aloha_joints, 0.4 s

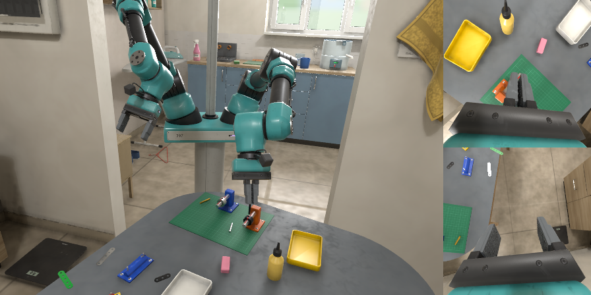R joints -2 30 101 102 -41 70, 646 -294 224, 50 -38 -78, -32 -92 24, 69. L joints -9 68 49 146 -39 23, 877 32 120, 50 -2 -87, -4 -100 0, 4. Camera 1518 -137 536, -91 12 -39, 12 99 4
[-0.151, 1.187, 0.849, 2.555, -0.687, 0.393, 0.04, -0.026, 0.530, 1.755, 1.789, -0.711, 1.220, 0.73]

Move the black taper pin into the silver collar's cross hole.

[-0.152, 1.185, 0.849, 2.557, -0.690, 0.391, 0.00, -0.026, 0.530, 1.755, 1.789, -0.711, 1.220, 0.73]
